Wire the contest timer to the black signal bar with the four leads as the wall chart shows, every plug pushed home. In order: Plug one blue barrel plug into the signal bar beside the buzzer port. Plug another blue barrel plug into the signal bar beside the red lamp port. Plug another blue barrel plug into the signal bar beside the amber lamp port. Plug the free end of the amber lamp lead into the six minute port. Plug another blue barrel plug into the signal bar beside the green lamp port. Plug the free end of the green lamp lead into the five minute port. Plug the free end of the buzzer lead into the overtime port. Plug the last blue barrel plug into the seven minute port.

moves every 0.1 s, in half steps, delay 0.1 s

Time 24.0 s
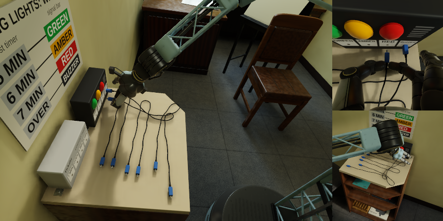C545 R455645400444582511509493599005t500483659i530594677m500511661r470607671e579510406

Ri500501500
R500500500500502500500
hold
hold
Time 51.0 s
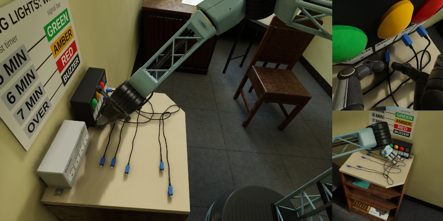C545 R451654385461581544558485580016t500480657i530625657m500519660r470624657e560525391

Rt500498502
Rt500500502m500498500
R500504503t500503502m500495500
Rm500495500
Rt500503501m500495500
Rt500503501m500495500
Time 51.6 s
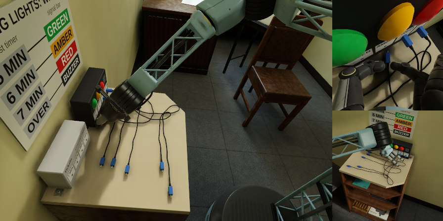C545 R451654385461581544558485580012t500481657i530625657m500517660r470624657e560526391

Rt500503501m500495500
Rt500503501m500494500
Rt500501499i500499501m500495497r500499501
Rt500503497i500495504m500490493r500496504
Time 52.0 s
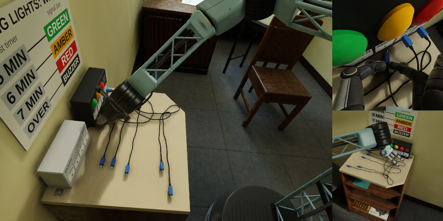C545 R451654385461581544559485580005t500484658i530625657m500513662r470624657e560526391

Rt500506496i500492507m500486490r500492507
Ri500492506r500491507
Rt500508496i500492506m500485491r500492506
Ri500492506r500492506
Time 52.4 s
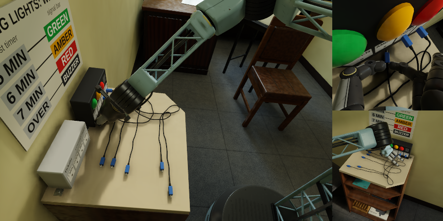C545 R451654385461581544559485580005t500484657i530617663m500512661r470616664e560526391

Ri500492505r500492505
Ri500492505r500492505
Ri500492505r500493505
R503500500i500492505r500492505
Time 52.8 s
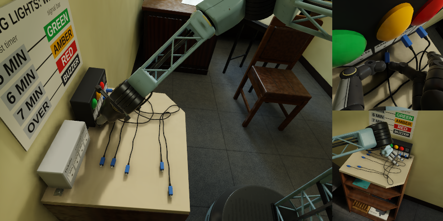C545 R451654385462581544559484580005t500484657i530608669m500512661r470611668e560526391

R507494499i500492505
R513482500498498501500i500494503r500496502
R518472500498494501500r500495503
R521466504498486501500t500508496m500486492r500495503
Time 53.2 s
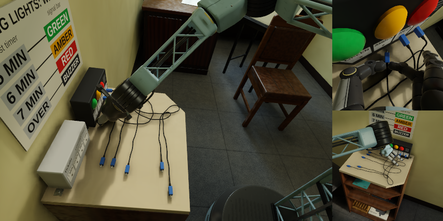C545 R452652385461581544558484580005t500483658i530599675m500512661r470605672e561524392

R522468505497476503500t500506497i500497501m500490494r500494503
R518472509495468504500t500505498i500497501m500492496r500497502
R515478509494464502500t500506497i500497501m500491495r500498501e552472545
R509484508494462502500t500507497m500489494r500498501e548478541
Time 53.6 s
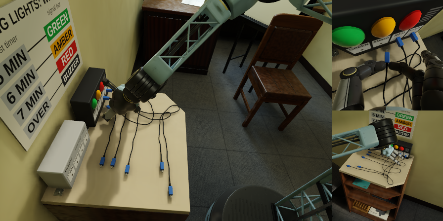C545 R456646386452581535542487590005t500483658i530595676m500512661r470600674e568516398

R503494507493462503500t500508496m500488493r500500499
R498504507494464502500t500508495m500487492r500499500
R491506505494468502500t500509494m500485491r500499500
R490506503496478501500r500496502
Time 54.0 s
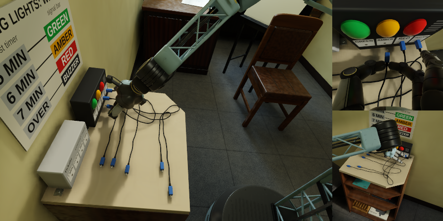C545 R456645387444581518518490598005t500483659i530594676m500512661r470599675e576512404

R491504505496486501500
Rt500509495m500487492
R498502501500498500500t500506496i500499500m500491495r500497501
Rt500505497m500493496r500498500
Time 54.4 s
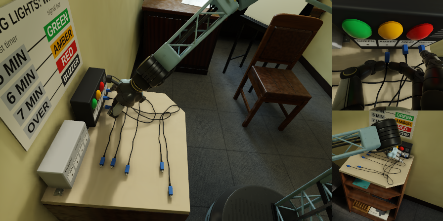C545 R455646388443581511509493599005t500483659i530594676m500512661r470595676e576511404

Rr500499500
Ri500501500
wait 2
R497498500500498500500m500492496r500501500
R493498501500496500500t500506496m500491495
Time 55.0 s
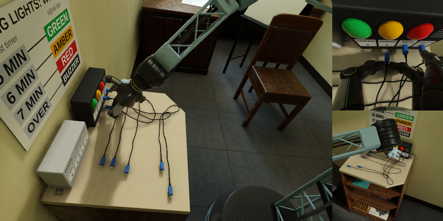C545 R455646387443581512509492599005t500483659i530595676m500512661r470594676e576511404

R488498502500496500500
R487500500500496500500
R487500500t500506497
R487500500
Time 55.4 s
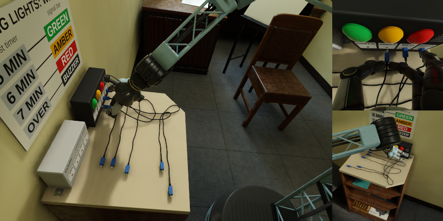C545 R453645388442581510506492599005t500483659i530595676m500512661r470595676e574510403

R487498500500502500500
R486498501500504500500t500507496m500489494
R483500501500506500500t500508495m500487492e495512497
R478500502501508502500t500509495m500485492e491516495
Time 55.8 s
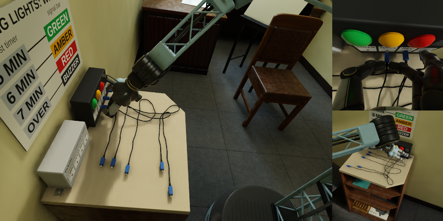C545 R451645388442581510507492599005t500483659i530595676m500512661r470594677e572510401

R480500504501506502500t500510494m500484490e488510492
R478498502500504500500t500512494m500482490e486504489
Rt500512493m500481489e490502490
hold
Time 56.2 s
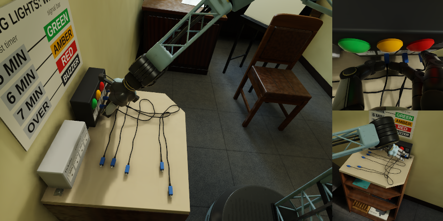C545 R448645388443581513512492599005t500483658i530595676m500512660r470594677e571512400

hold
hold
hold
R491500502
R494500502
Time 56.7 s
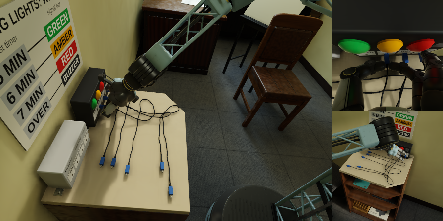C545 R448645388443581513512493599005t500483658i530595676m500512661r470594677e571512400

R497500503
R500500503m500482489
Rt500508495i500506497m500487492r500508496
R500500500t500502498i500511494m500498497r500520488
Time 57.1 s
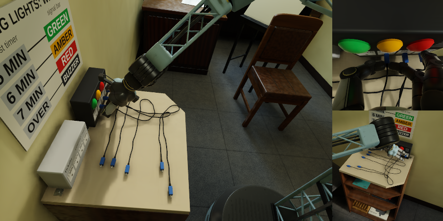C545 R448645388443581513512493599005t500483659i530595676m500512661r470594677e572512401

Rt500497499i500526484m500505499r500522487
Ri500517490m500507499r500518489
R498500501t500496500i500516489m500507501r500517487
Ri500509492r500510492
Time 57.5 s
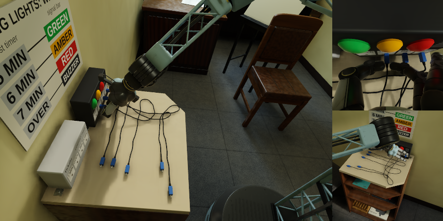C545 R448645388443581513512492599012t500481658i530617664m500516659r470618663e571512401

Rt500499500i500507494m500501500r500505495
hold
Rm500499500
hold
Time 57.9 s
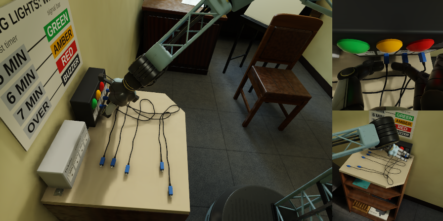C545 R448645388443581513512492599016t500479658i530625657m500518660r470624657e571512401

hold
R507494499t500499500m500501500
R517486499
R530476496500496500500
R538474490500492500500m500501500
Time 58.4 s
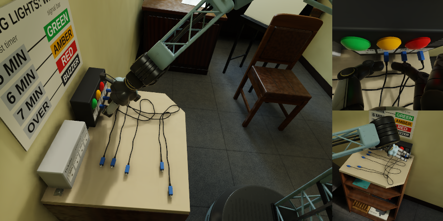C545 R451644388443581513512492599017t500479658i530625657m500519660r470624657e573511401

R539476478500484500500
R539484466500476500500
R536492455502468499500
R532496451502462499500
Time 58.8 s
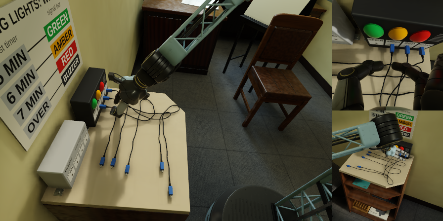C545 R459639382441581506498491600017t500478658i530625657m500520660r470624657e579504405

R531498449502460499500
R532500448502460499500
R532498448500460500500
R532500448500460500500
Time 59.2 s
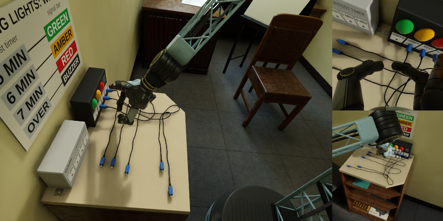C545 R465639371442581491470489595018t500478658i530625657m500520660r470624657e580498404

R531500449500460500500
R528500446500460500500
R524504447502460499500
R521510450502460499500
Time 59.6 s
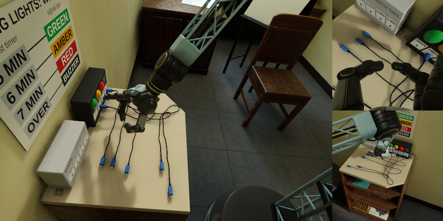C545 R472639360446581476445488582018t500478658i530625657m500520660r470624657e579494402

R514514447500460500500
R512516449500460500500
R512516449501460502500
R511516447501460502500
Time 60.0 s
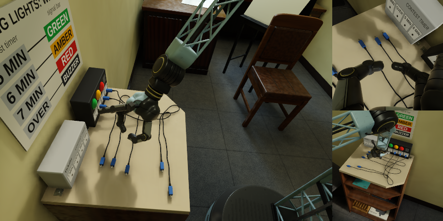C545 R475642349455581462423487563018t500478658i530625657m500520660r470624657e572492396

R512518449500462500500e460506463
R510516448500462500500
R511516450501462502500
R512516454501464502500
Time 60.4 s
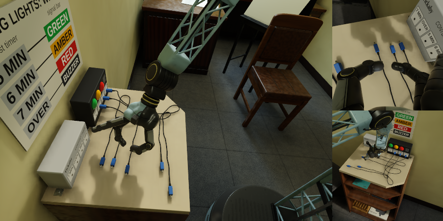C545 R478645337466581451409485539018t500478658i530625657m500520660r470624657e565493389

R508512465500474500500
R504506476502482499500
R501502489
R502500496500498500500
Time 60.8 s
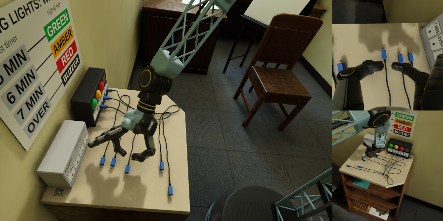C545 R480647331475581447404484522018t500478658i530625657m500520660r470624657e560495384

hold
hold
hold
R499504498
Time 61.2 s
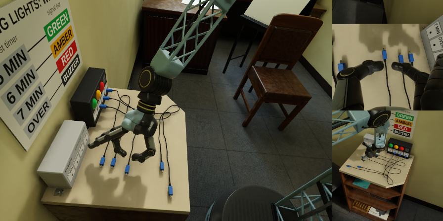C545 R480647331475581447404484522018t500478658i530625657m500520660r470624657e560495384

R500510497
R502518496500498500500
R501522494
R501524492500498500500
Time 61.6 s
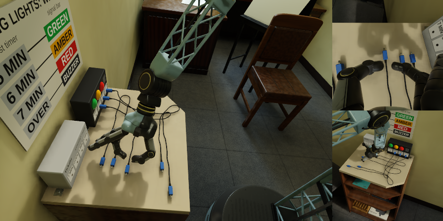C545 R480649330475581447404484521018t500478658i530625657m500520660r470624657e559497384

R500522490
R500516490
R500510490
R501506492
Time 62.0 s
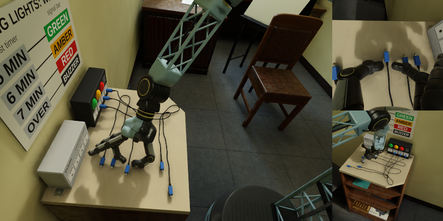C545 R480654328476581446403485521017t500479657i530625657m500520660r470624657e558501383

R501506492t500499501
hold
Rt500498503
Rt500499503m500498500
Rt500503502m500495500
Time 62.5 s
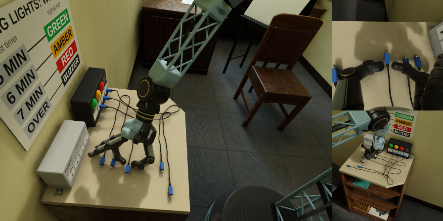C545 R480654327476581446403485520016t500480656i530625657m500520660r470624657e557501383

Rm500495500
R499504498m500495500
Rt500502502m500495500
Rt500502501m500495500
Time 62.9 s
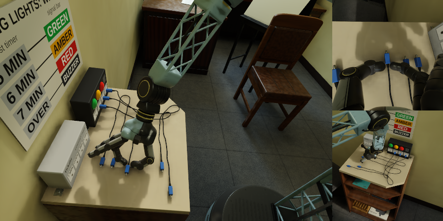C545 R480654327476581446403485520008t500483657i530625657m500515660r470624657e557501383

Rt500499500m500497498r500500501
Rt500502498i500497503m500493495r500496504
Rt500505497i500493506m500489493r500493506
Rt500506497i500492507m500488493r500493506
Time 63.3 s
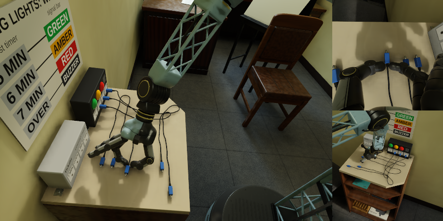C545 R480654327476581446403485520006t500483656i530623658m500513660r470623658e557501383

Rt500507497i500492506m500487493r500492506
Ri500492506r500492506
Ri500492506r500492506
Ri500492505r500492505
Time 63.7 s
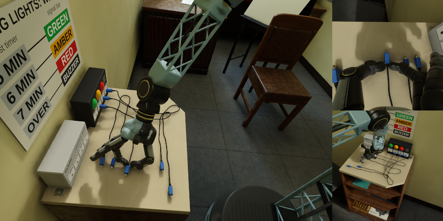C545 R480654327476581446403485520006t500483656i530613666m500512660r470614665e557501383

Ri500493505r500492505
R500502500i500496502r500492505
R501496502i500496502r500492505
R503488500i500499501r500492505
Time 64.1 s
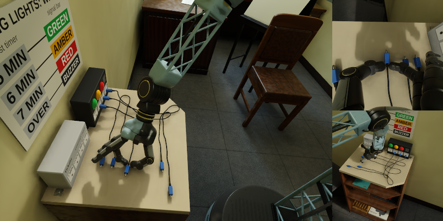C545 R480654327475581447403484520006t500483657i530606671m500512660r470611667e557501383

R503476500500502500500t500508496i500496502m500486492r500492505
R501466502502506499500r500492505
R498466504503514497500t500506497i500501499m500490495r500492504
R493472508505524496500t500506498m500492496
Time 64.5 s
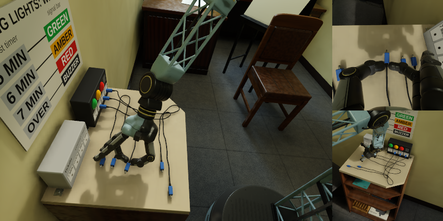C545 R480650327474581448404484522005t500483658i530600675m500512660r470603673e559497383

R489480512505532496500t500506497i500510494m500491495
R483482514506536495500t500507496m500489494r500497501
R484484513506536495500t500508496m500488493
R483484511506538495500t500509495m500487492
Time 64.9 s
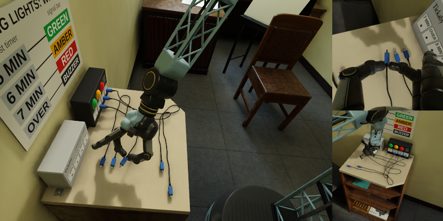C545 R478645330467584457410486542005t500483658i530603673m500512660r470596676e560490381

R486486514506538495500
R484484515505538493500
R482484512505538493500
R482486512505538493500
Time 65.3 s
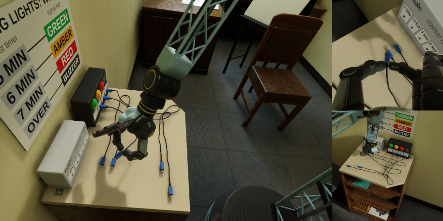C545 R474642333460587471426488567005t500483658i530605672m500512660r470595676e559484377

R483490514503536495500
R484494513500536497500
R483498514498538501500
R484500515497538505500
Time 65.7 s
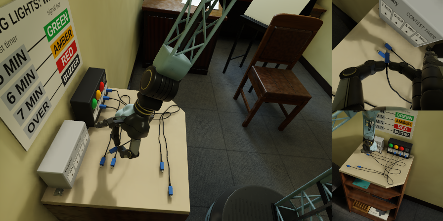C545 R470640336457589484447489584005t500483658i530605672m500512660r470595676e557480370

R484504515496536508500e532554577
R484504515496536508500
R483504514495538509500
R482502512495538509500
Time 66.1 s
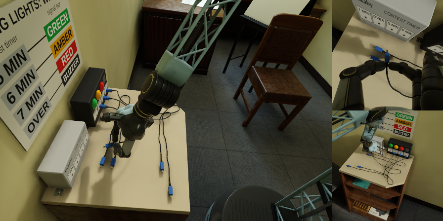C545 R466640340450586494472490595005t500483658i530605672m500512660r470595676e561489382

R483504514498538510500
R481504515498536510500
R479510509499532508500
R475512510501526507500
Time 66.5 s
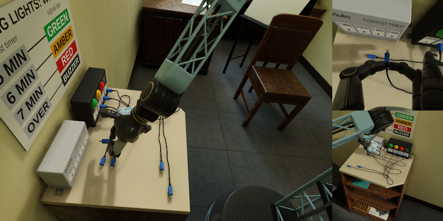C545 R463641343445583506499492600005t500483658i530605672m500512660r470595676e563499389

R473516504499516506500
R471518503t500508496m500489494
R476514502501502502500t500507496m500490494r500499500e491522495
R483510498t500504498m500494497
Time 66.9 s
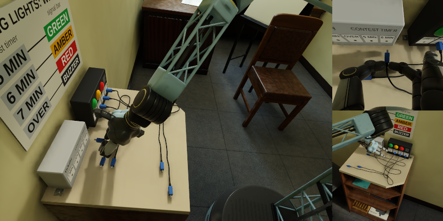C545 R458644344444582511509493599005t500483658i530605672m500512660r470595676e561506389

R493506498500500500500
hold
Rr500501500
hold
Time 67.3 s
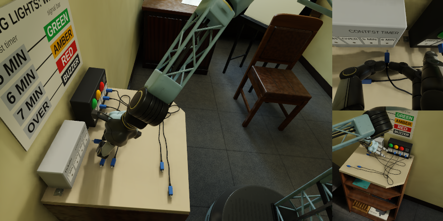C545 R455646344444582511509493599005t500483658i530605672m500512660r470594676e560508388

hold
R496500501t500505497m500493496
R491500502501500502500m500492496
R488500502501498502500t500506497
R487498503
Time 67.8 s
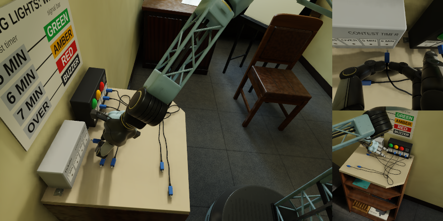C545 R454646344443581512509492599005t500483658i530605672m500512660r470595676e559509388

R487498503501498502500
R486500501
R487500500
R487500500
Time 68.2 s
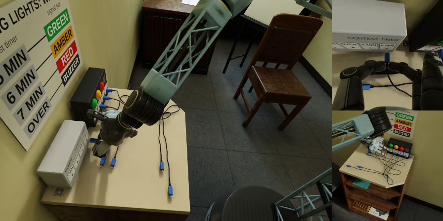C545 R451646345442581511508492599005t500483658i530605672m500512661r470595676e558509387

R490500500500502500500
R486500501500504500500m500490495
R481498502500506500500t500507496m500488493
R478498502500506500500t500508495m500486492
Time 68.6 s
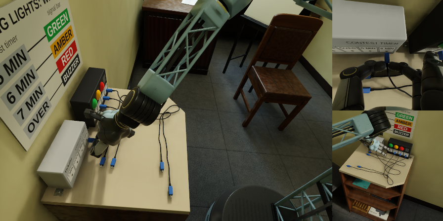C545 R449646345443581512509492599005t500483658i530605672m500512661r470595676e557509385

R480500504t500509495m500485491
R481502502t500510494m500484491
R487502503t500512494m500482490
R487500503
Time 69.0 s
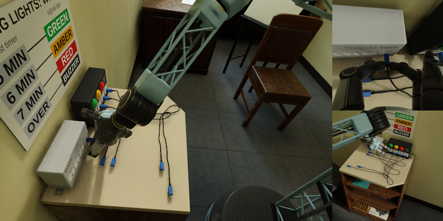C545 R448645345443581513511492599006t500483658i530605672m500512660r470595676e556510384

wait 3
R490500503
R494500502
R497500503
R500502503t500509496m500486493
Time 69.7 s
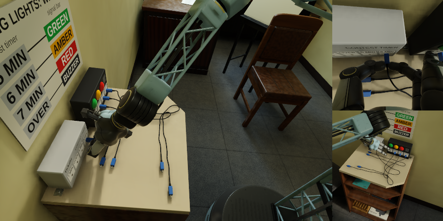C545 R448645345443581513511492599006t500483658i530605672m500512660r470595676e556510384

Rt500503499i500501500m500495498
Rt500500499m500501500
Rt500499500
Ri500500501m500502500
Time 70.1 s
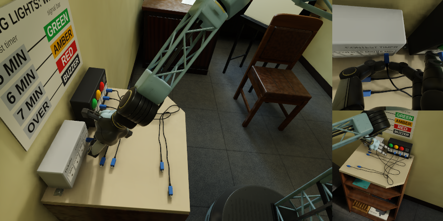C545 R448645345443581513511492599006t500482659i530605672m500512660r470595676e556510384

Rt500498500i500498502m500502500
Rt500496500i500501500m500504500r500502499
R500500500t500495500m500504500
hold
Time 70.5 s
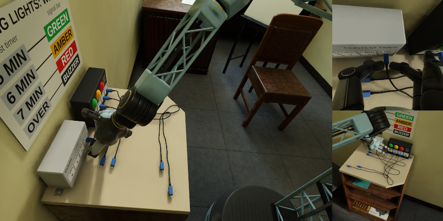C545 R448646345443581513512492599012t500480658i530605672m500515660r470595676e556510384

Rt500499500i500505497m500502500r500508496
Rt500502500i500508495r500518490
Ri500513490m500501500r500520488
Ri500509493r500518488
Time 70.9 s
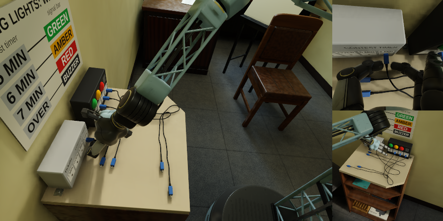C545 R448646345443581513512492599016t500478658i530611669m500517660r470607670e556510384

Rr500512491
Ri500506496r500508493
Rt500499500i500512490m500502500
R507494499i500510492
